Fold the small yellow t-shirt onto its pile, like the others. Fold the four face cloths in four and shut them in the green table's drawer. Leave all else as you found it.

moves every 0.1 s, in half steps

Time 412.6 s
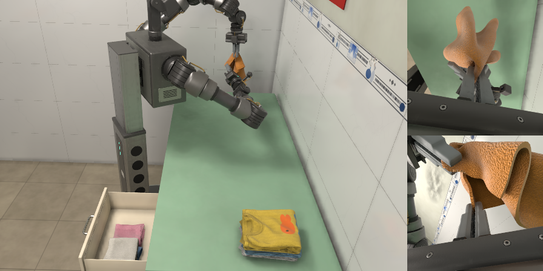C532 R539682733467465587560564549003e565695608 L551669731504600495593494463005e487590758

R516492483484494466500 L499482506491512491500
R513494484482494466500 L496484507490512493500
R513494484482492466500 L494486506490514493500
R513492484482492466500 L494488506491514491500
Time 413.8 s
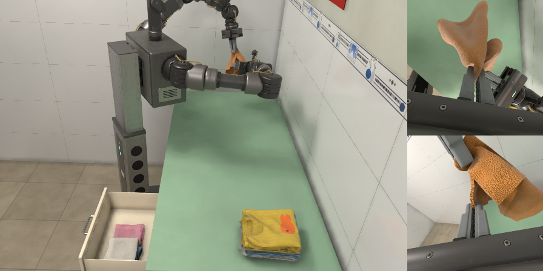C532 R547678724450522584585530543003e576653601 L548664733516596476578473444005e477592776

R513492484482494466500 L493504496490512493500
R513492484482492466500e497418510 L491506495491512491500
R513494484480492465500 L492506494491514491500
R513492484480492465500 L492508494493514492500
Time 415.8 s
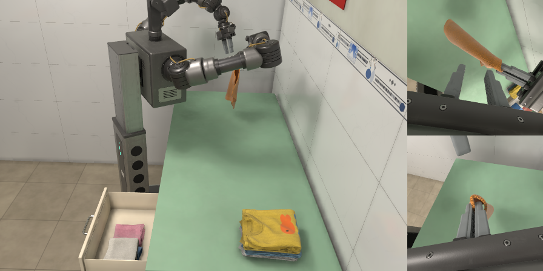C532 R552675717466568565588500547003e572621608 L542665736524589462555455429034e466597790

hold
hold
hold
R498498499491500495500 L491502513503510490500
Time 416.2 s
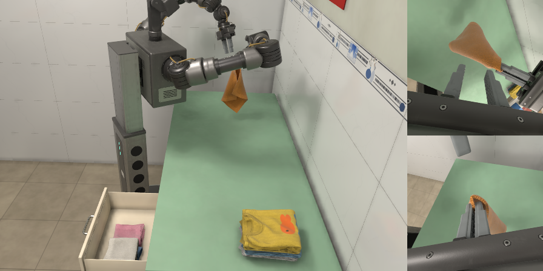C532 R552675717465568565588500547003e572621608 L542665737524589462555455429034e466596790

R498496499484500492500 L482504529505520482500
R496492498478500486500 L473506542506526476500
R496494500478500486500 L472506544504526475500
R496494498477500488500 L474506540505526473500
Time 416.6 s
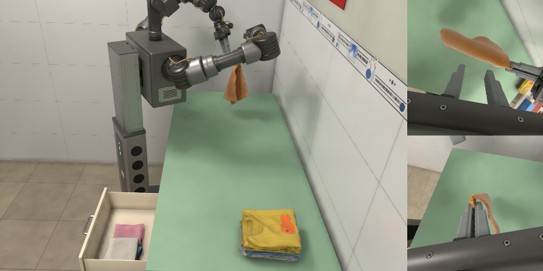C532 R552674717470577556588500547003e569614614 L538666743530587461538452421034e458599797

R500494496477500488500 L478506538505526473500
R501494494477500488500 L478506538506524476500
R498494495477500488500 L477510535506524476497
R496494498477500488500 L477526526505524473500e452530535
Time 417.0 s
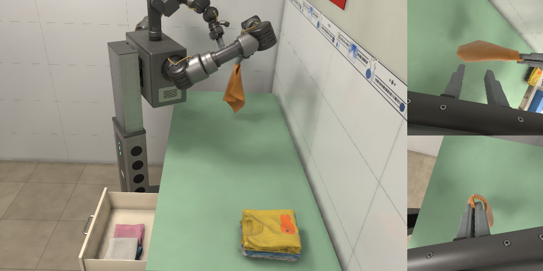C532 R552673716477587544588500547003e565606622 L534668750538583459516450415034e448603804

R496494498477500488500 L482544513505522469500
R499494497479500489500 L484554505504522468500
R500494496479500489500 L484558500504520468500
R500494496480500487500 L485558499504520468500
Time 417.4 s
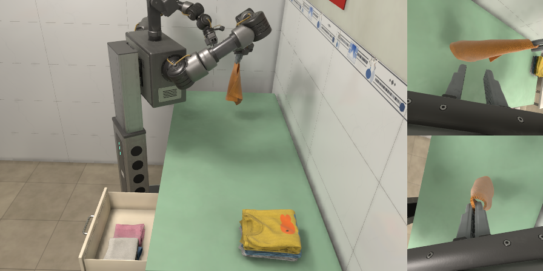C532 R551671716483594531588500547003e559598630 L530677752548575455493452413031e441612811

R498496495478500486500 L485556499504520466500
R497494496479498489500 L484556500504522466500
R497494496479500489500 L483556502504522466500
R499494497479500489500 L483558502504520468500e465566522
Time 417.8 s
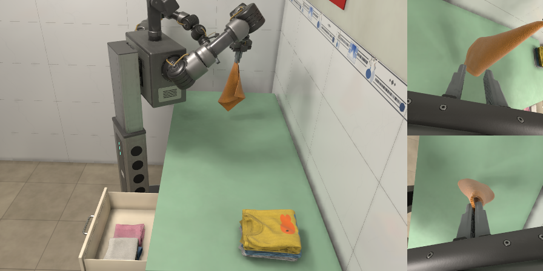C532 R551671715491598517588500547003e552593639 L527688752557565449471458414031e435626817

R499494497479500489500 L487558500504520466500
R499496497486500492500 L491558486505518464500
L497556476505516462500
L501556469505514462500
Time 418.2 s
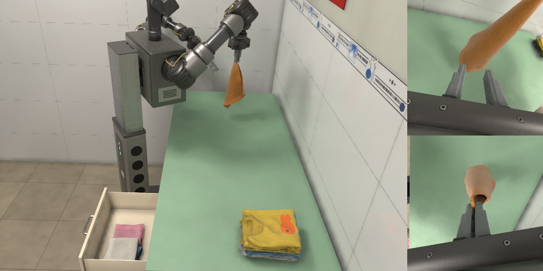C532 R551670715496600508588500547003e547590646 L525699750564553444452470417031e431639820

L504556466506514460497
L504556466506514460500
L502556467506514460500
L500554470506514460500e517574493
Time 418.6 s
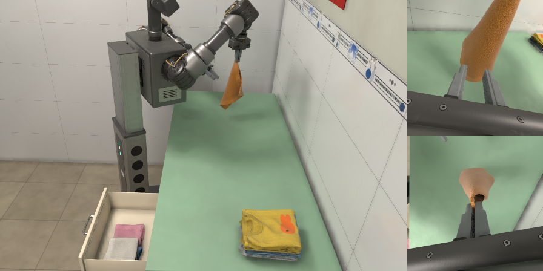C532 R551670714496600508588500547003e547590646 L526709744570538439439487422028e433654820

L500552470505514462500
L501536478502510474500
hold
hold
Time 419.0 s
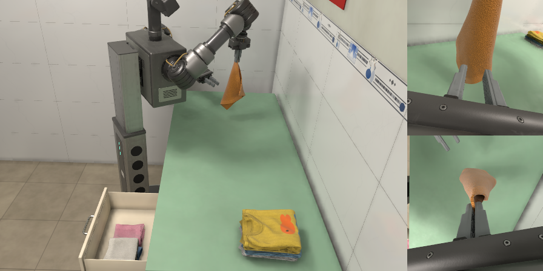C532 R551670715496600508588500547003e547590646 L526716740572526435433500426028e436664819

hold
hold
hold
R503500499 L503500499
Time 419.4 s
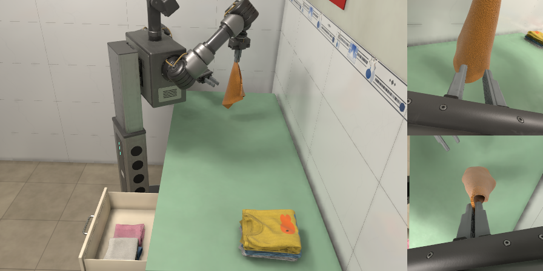C532 R551670715496600508588500547003e547590646 L526716740572526435433500426028e436664819

hold
hold
R501500498
hold
